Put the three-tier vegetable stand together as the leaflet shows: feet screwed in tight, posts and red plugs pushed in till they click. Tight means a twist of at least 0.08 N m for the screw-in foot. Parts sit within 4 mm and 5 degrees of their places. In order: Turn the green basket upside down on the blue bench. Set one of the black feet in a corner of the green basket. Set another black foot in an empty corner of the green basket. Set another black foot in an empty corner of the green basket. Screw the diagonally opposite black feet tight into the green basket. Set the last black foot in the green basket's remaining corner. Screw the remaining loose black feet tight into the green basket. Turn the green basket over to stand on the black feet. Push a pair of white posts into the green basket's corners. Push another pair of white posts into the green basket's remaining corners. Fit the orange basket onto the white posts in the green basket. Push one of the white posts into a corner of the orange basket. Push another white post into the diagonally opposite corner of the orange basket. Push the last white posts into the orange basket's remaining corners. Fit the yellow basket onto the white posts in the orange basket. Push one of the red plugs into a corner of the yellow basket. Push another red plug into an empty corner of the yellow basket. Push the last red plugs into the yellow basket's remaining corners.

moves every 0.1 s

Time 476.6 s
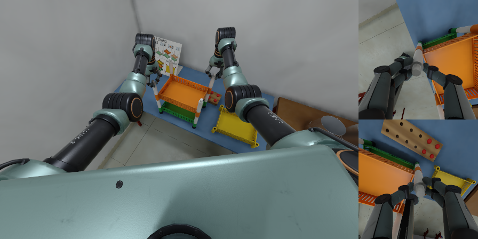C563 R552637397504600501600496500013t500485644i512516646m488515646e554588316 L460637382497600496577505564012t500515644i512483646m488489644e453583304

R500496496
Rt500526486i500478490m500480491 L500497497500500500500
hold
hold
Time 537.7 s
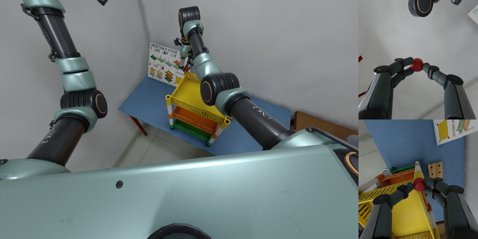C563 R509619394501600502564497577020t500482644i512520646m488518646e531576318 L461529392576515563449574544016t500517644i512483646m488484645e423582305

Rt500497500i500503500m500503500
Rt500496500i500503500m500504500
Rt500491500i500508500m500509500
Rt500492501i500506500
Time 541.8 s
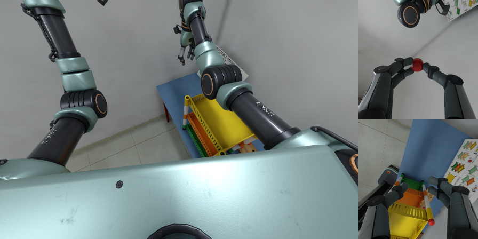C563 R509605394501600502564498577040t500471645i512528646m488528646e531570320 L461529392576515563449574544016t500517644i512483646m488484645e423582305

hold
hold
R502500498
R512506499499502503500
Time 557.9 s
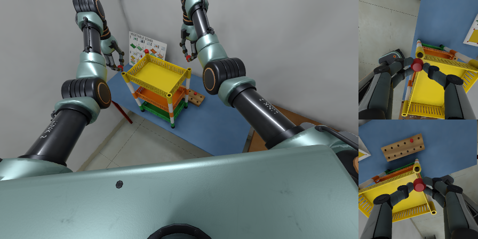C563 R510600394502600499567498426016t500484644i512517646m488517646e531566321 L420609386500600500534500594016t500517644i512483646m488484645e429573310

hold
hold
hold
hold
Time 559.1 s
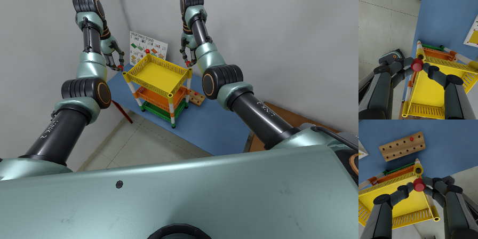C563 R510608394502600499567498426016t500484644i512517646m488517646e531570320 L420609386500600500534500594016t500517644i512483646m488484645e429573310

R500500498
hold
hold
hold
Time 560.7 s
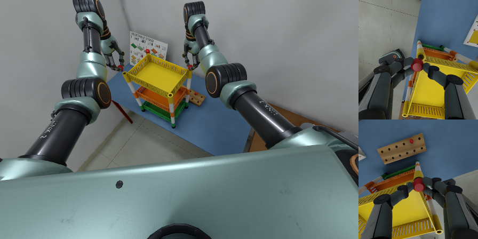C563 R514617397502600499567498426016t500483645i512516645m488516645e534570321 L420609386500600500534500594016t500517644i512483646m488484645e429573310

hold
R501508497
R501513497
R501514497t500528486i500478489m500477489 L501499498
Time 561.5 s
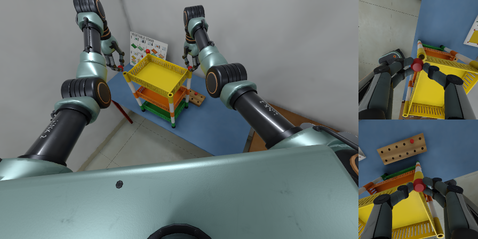C563 R514619398502600500567498426016t500484644i512517645m488517645e534570322 L420609387500600500534500594016t500517644i512483646m488484645e429573311

R501498497
R501494497
R501492497
R501492496
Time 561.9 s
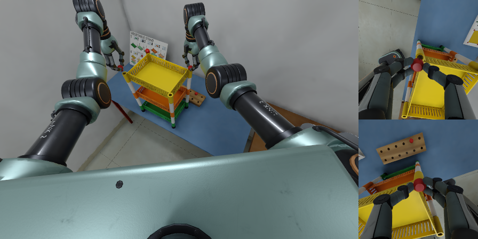C563 R514618397502600498567497426016t500484644i512517645m488517645e534570320 L420609386500600500534500594016t500517644i512483646m488484645e430573309

R501494496
hold
hold
hold
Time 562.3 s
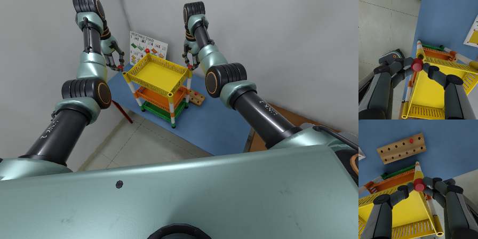C563 R514617397502600498567497426016t500484644i512517645m488517645e534570321 L420609386501600500534500594016t500517644i512483646m488484645e430573310

hold
R502500497t500528485m500477490
R502502497
R501503497
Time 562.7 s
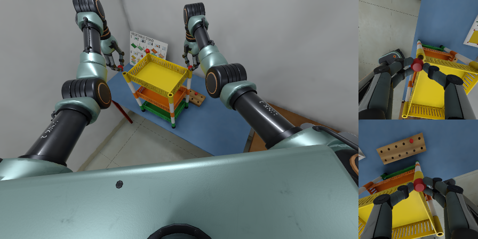C563 R514618397502600498567497426016t500484644i512517645m488517645e534570321 L420609386501600500534500594016t500517644i512483646m488484645e430573310

R501503497t500521490i500483493m500482493
Rt500508497i500494498m500494498 Li500526487m500523489
R501498497t500499500i500501500m500501500
Rt500498500i500502500m500502500
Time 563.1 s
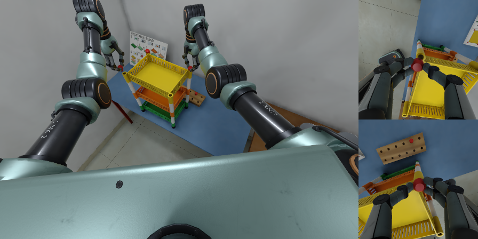C563 R514619397502600499567497426020t500482644i512519646m488519646e534570321 L420609386500600500534500594016t500517644i512483646m488484645e430573310

Rt500497500i500503500m500503500
Rt500496500i500503500m500504500
Rt500491500i500508500m500508500
Rt500492501i500507501m500506501
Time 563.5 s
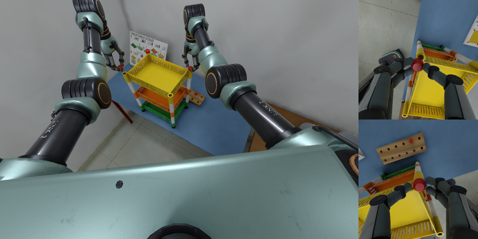C563 R514619397502600499567497426032t500475644i512524646m488525646e534570321 L420609386500600500534500594016t500517644i512483646m488484645e430573310

hold
hold
R503487498500501500500m500501500
R508476500501502500500t500499500
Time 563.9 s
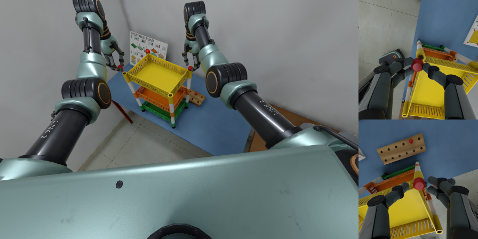C563 R514617397502600498567497426038t500472645i512527647m488527647e534569321 L420609386500600500534500594016t500517644i512483646m488484645e430573310

R526485505503505502500
R543504508504507504500
R550520505503506505500
R548529498502504504500
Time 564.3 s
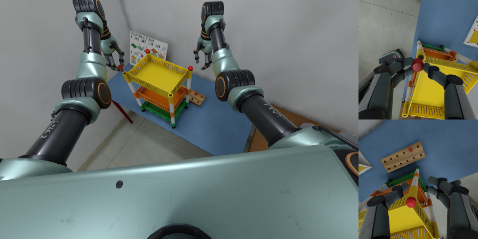C563 R532619400497600503560504420039t500471645i512527647m488528647e543576321 L420609386501600500534500594016t500517644i512483646m488484645e430573310

R542536490500501503500
R534539484498499503500
R528541479497498502500
R525543475497497501500
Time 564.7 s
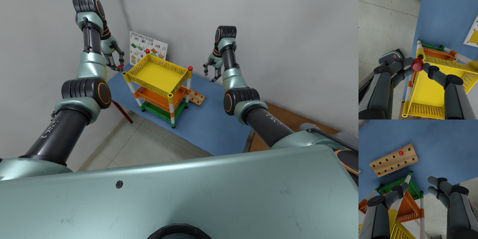C563 R546636394493600500561504421039t500471645i512527647m488528647e554590315 L420609386500600500534500594016t500517644i512483646m488484645e429573310

R522543474497498501500
R521544473497499502500
R521544472498501501500
R521545472499504501500
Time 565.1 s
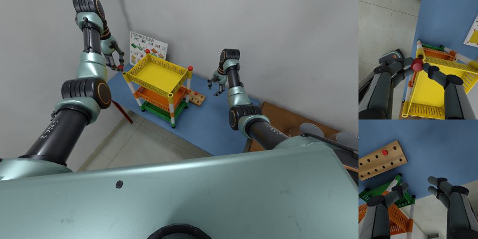C563 R555656382491600497561503421039t500471645i512527647m488528647e562603306 L420609386500600500534500594016t500517644i512483646m488484645e429573310

R521544474502509500500
R524542476504513499500
R527542475504516497500
R527539474504516496500
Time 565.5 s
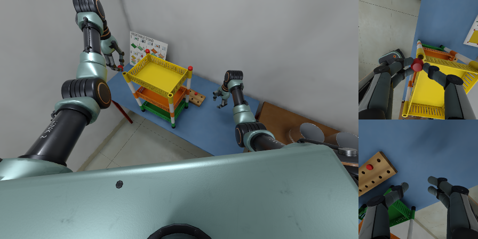C563 R566675372494600503544505410039t500471645i512527647m488528647e569614292 L420609386500600500534500594016t500517644i512483646m488484645e429573310

R525536469502512496500
R521531465498507496500
R514522471497503497500
R509516478497501497500
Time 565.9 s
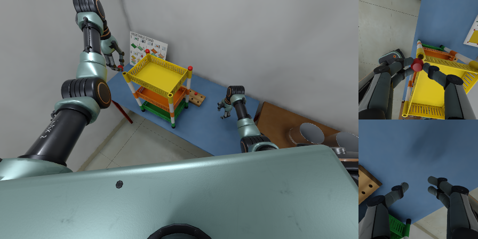C563 R574688360499600501536502407039t500471645i512527647m488528647e575619280 L420609386500600500534500594016t500517644i512483646m488484645e429573310

R504507488
hold
hold
hold
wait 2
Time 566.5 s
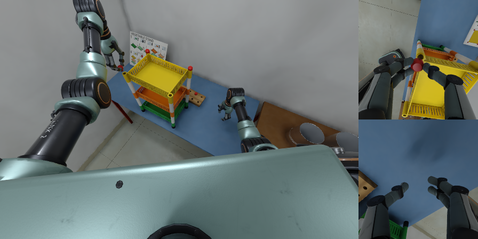C563 R575689358500600500536500407039t500471645i512527647m488528647e575620278 L420609386500600500534500594016t500517644i512483646m488484645e429573310

R499499499
R498499500
hold
hold
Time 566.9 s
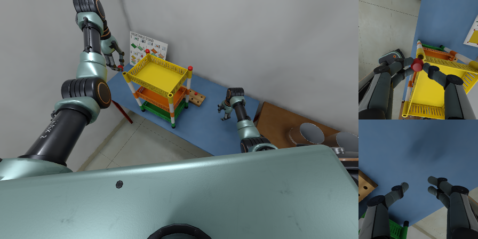C563 R575689358500600500536500407039t500471645i512527647m488528647e575620278 L420609386500600500534500594016t500517644i512483646m488484645e429573310

hold
B502500501
B509500504
B520500509
B530500514
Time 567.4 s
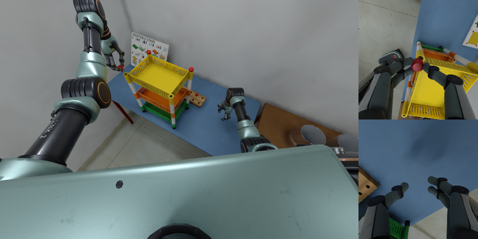C562 R575689359500600501536501407039t500471645i512527647m488528647e574620281 L420608387500600500534500594016t500517644i512483646m488484645e429573313

B538500518
B546500522
B551501524
B553501525
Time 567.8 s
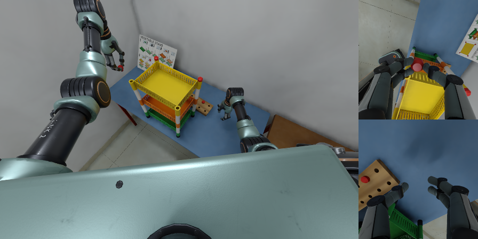C563 R575689358500600500536500407039t500471645i512527647m488528647e574620279 L420609387500600500534500594016t500517644i512483646m488484645e429572310

B554501526
B552501525
B549501523
B544500522
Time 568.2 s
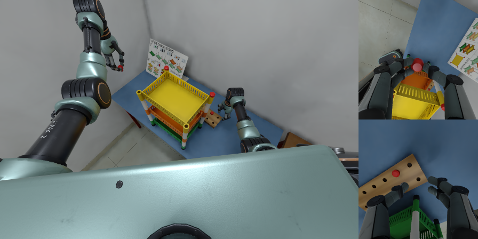C563 R575689358500600500536500407039t500471645i512527647m488528647e575620278 L420609386500600500534500594016t500517644i512483646m488484645e429573310

B536500518
B528500514
B519500509
B509500504
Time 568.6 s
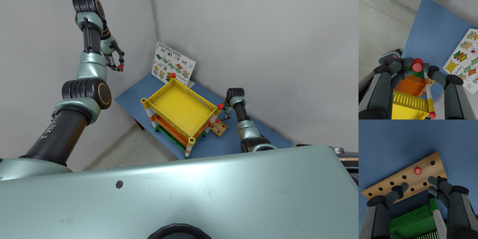C563 R575689357500600500536500407039t500471645i512527647m488528647e575620277 L420609385501600500534500594016t500517644i512483646m488484645e429574309

hold
hold
hold
hold
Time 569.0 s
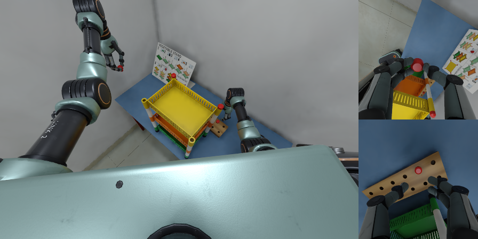C563 R575689358500600501536500407039t500471645i512527647m488528647e575620279 L420609386500600500534500594016t500517644i512483646m488484645e429573311

hold
hold
hold
hold
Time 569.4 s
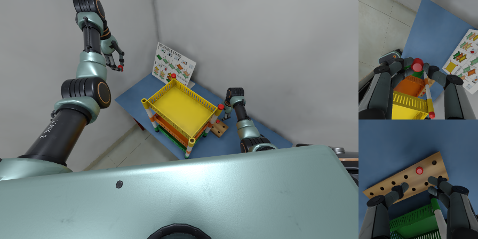C563 R575689358500600500536500407039t500471645i512527647m488528647e575620278 L420609386500600500534500594016t500517644i512483646m488484645e429573310

hold
R500507498
R501518499
R501525500
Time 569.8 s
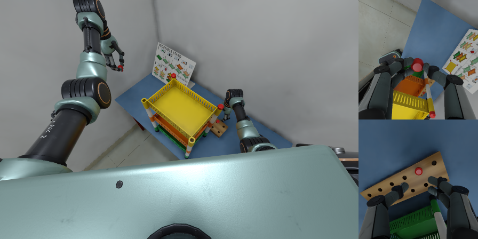C563 R575693358500600500536500407039t500471645i512527647m488528647e574620279 L420609387500600500534500594016t500517644i512483646m488484645e429573310

R501527500
R501522499
R501515498
R501507498
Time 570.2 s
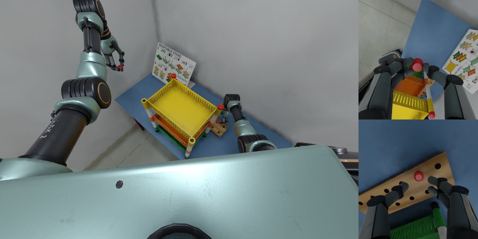C563 R576703358500600500536500407039t500471645i512527647m488528647e572619282 L420609386500600500534500594016t500517644i512483646m488484645e429573310

hold
R500499499
hold
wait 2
R501509499500501500500
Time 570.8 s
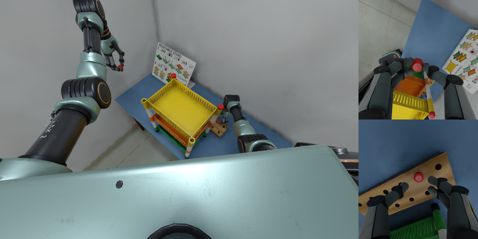C563 R576704358500600500536500407039t500471645i512527647m488528647e572619282 L420609386500600500534500594016t500517644i512483646m488484645e429573310

R501519499
R501520498
R500516499t500504500i500496500m500496500
R499512499t500511500i500488500m500488500
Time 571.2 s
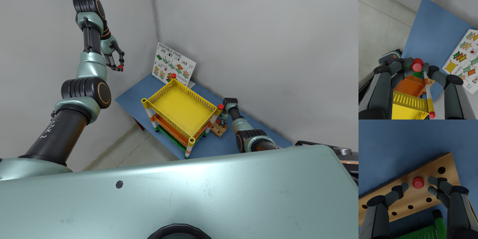C563 R576712358500600500535500406038t500472645i512527647m488527647e570617287 L420609386500600500534500594016t500517644i512483646m488484645e429573310

R499509499t500511500i500488500
R500505498t500506500i500496500m500495500
Rt500508497i500494498m500494498
Rt500519491i500486494m500486494
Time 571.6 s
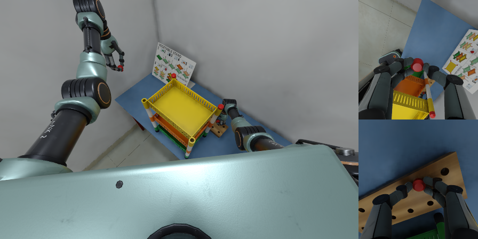C563 R576715358500600500535500406021t500481645i512518646m488519646e570615290 L420609386500600500534500594016t500517644i512483646m488484645e429573310

R500501498t500529485i500477490m500477490
Rt500529485i500477490m500477490
Ri500477490m500477490
R500498498 L500499498500502500500
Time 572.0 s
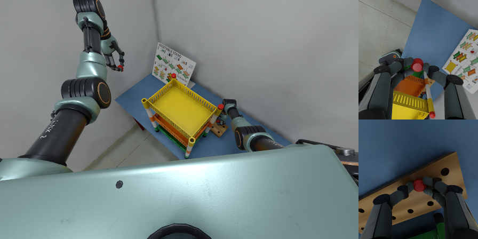C563 R576715358500600500535500406017t500483644i512517646m488517645e569615290 L420609386500600500534500594016t500517644i512483646m488484645e429573310

R500489498 L500498499500511500500
R500478499500499500500 L500496499500522500500
R500470502500494500500 L501495499500529500500
R499466506501488500500 L501496498500532500500
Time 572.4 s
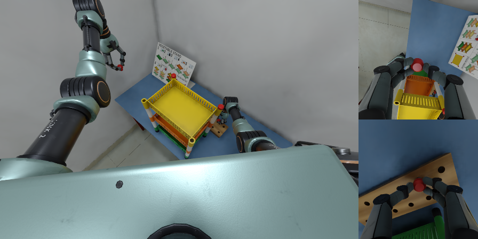C563 R576709358500600500537500407017t500483644i512517646m488517645e571618284 L420608387500600500554500584016t500517644i512483646m488484645e429572310

R499470512501478500500 L500496499500533500500
R499475519500470500500 L500496500500533500500
R498477523500467500500 L500496500500533500500
R497476523501466499500 L500497500500534500500
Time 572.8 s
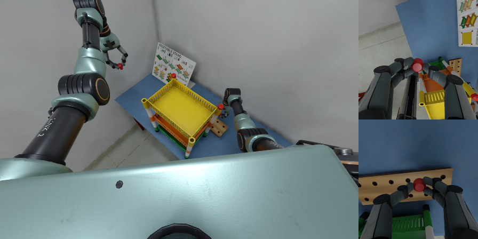C563 R576696366500600501571501430017t500483644i512517646m488517645e571615289 L420607387500600499590500544016t500517644i512483646m488484645e429570311

R497474522502466499500 L500496499500534500500
R497473522502467499500 L501495498500532500500
R497471522502467499500 L501495498500532500500
R496471522502467499500 L500496499500533500500
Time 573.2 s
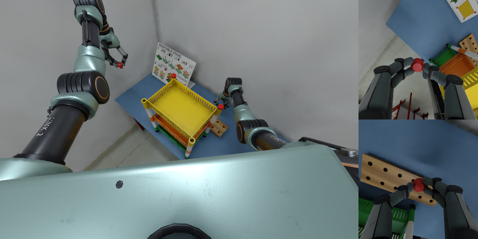C563 R574686376500600504595501468017t500483644i512517646m488517645e570611296 L421606388500600499600501501016t500517644i512483646m488484645e430568312

R494471522502467499500 L500496499500533499500
R493470522502467499500 L500496499500533499500
R492469520502467499500 L500496499500533500500
R490469519502467499500 L500496498500533500500
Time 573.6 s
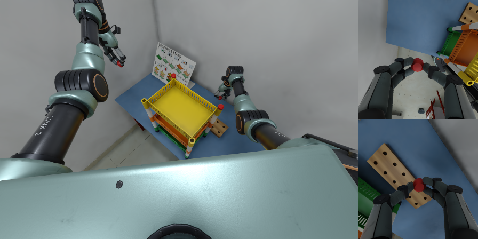C563 R572674386499600507599500517017t500483644i512517646m488517645e569605303 L421604388500600499588500453016t500517644i512483646m488484645e430567312

R489468519503466499500 L501495498500533500500
R488469517503466498500 L500495498500533500500
R487471515502467498500 L500496499500533500500
R486471514502467498500 L500496499500533500500
